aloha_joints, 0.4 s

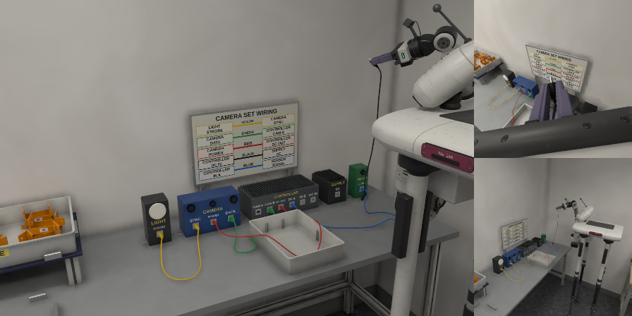R joints 78 105 -15 100 112 -86 7, 564 -87 667, 81 49 -33, 56 -81 18, 11. Torso joints 604. Base. Camera -620 946 838, 87 -37 -32, -40 -92 -3
[1.365, 1.835, -0.256, 1.744, 1.963, -1.508, 0.128, 0.10, 0.604, 0.000, 0.000, 0.000]

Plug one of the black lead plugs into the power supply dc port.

[1.365, 1.836, -0.256, 1.744, 1.963, -1.508, 0.128, 0.00, 0.604, 0.000, 0.000, 0.000]
